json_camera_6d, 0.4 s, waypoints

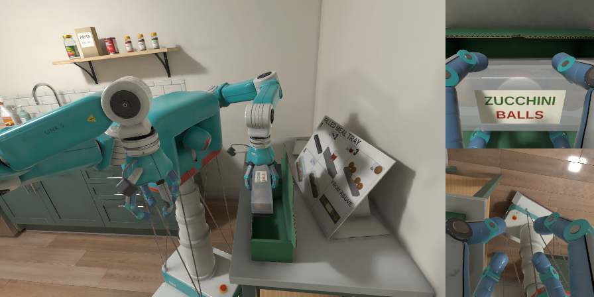R -127 116 439, 10 90 42, -70 -23 67, 40, tips 0 -27 123, 26 0 123, 0 26 123, -27 0 123. L 123 102 700, 10 90 42, -60 -29 75, 79, tips 0 47 123, 47 0 123, 0 -45 123, -45 0 123. Base. Camera 584, -11 -90 -42
{"right": {"position": [-0.127, 0.116, 0.439], "rotation": [-0.704, 0.362, -0.612, -0.704, -0.234, 0.671], "gripper": 0.040, "thumb": [0.000, -0.027, 0.123], "index": [0.026, 0.000, 0.123], "middle": [0.000, 0.026, 0.123], "ring": [-0.027, 0.000, 0.123]}, "left": {"position": [0.123, 0.102, 0.700], "rotation": [-0.796, 0.330, -0.507, -0.596, -0.286, 0.750], "gripper": 0.079, "thumb": [0.000, 0.047, 0.123], "index": [0.047, 0.000, 0.123], "middle": [0.000, -0.045, 0.123], "ring": [-0.045, 0.000, 0.123]}, "base": [0.000, 0.000, 0.000]}

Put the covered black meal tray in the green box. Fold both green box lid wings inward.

{"right": {"position": [-0.127, 0.115, 0.439], "rotation": [-0.704, 0.362, -0.612, -0.704, -0.234, 0.671], "gripper": 0.040, "thumb": [0.000, -0.027, 0.123], "index": [0.027, 0.000, 0.123], "middle": [0.000, 0.027, 0.123], "ring": [-0.027, 0.000, 0.123]}, "left": {"position": [0.142, 0.174, 0.729], "rotation": [-0.802, 0.328, -0.500, -0.587, -0.277, 0.760], "gripper": 0.064, "thumb": [0.000, 0.029, 0.120], "index": [0.021, 0.002, 0.117], "middle": [-0.004, -0.020, 0.118], "ring": [-0.019, 0.002, 0.117]}, "base": [0.000, 0.000, 0.000]}
